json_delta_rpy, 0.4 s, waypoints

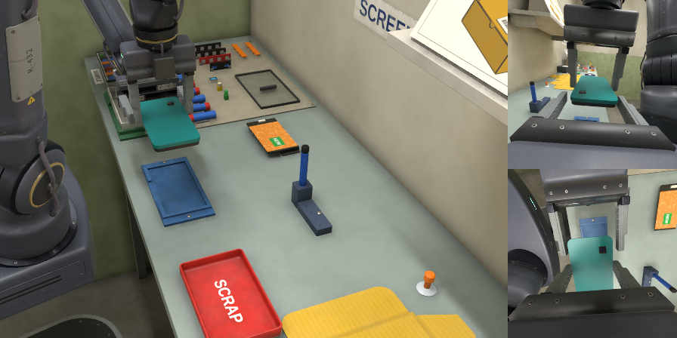R 322 -133 176, 0 0 -100, 98 -21 0, 76. L 332 -96 153, -21 -98 0, -98 21 0, 94. Base. Camera -14 -908 640, 46 68 -58, 83 -55 1

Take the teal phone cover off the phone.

{"right": {"position": {"x": 0.5, "y": -0.2, "z": 1.0}, "rotation": {"roll": -0.1, "pitch": -0.1, "yaw": 0.0}, "grip": 0.60}, "left": {"position": {"x": -9.6, "y": -46.0, "z": -3.1}, "rotation": {"roll": 0.1, "pitch": 0.0, "yaw": 0.2}}, "base": {"forward": -0.1, "left": -0.1, "turn_left": 0.0}}
